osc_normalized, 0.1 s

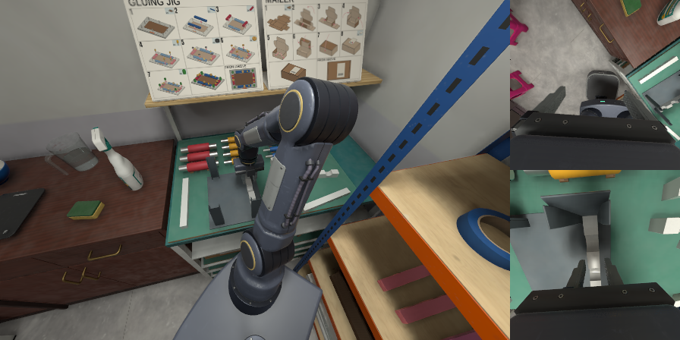R 268 -429 67, 0 0 -100, -70 -71 0, 35. L 458 146 392, 0 0 -100, 0 -100 0, 110. Base. Head -58 49. Camera 13 -67 639, 35 -56 -75, -85 -53 0

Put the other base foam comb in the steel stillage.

[-0.045, -0.043, 0.009, 0.000, -0.001, 0.070, 0.31, 0.000, 0.000, 0.000, 0.000, 0.000, 0.000, -1.00, 0.000, 0.000, 0.000, 0.000, 0.000]
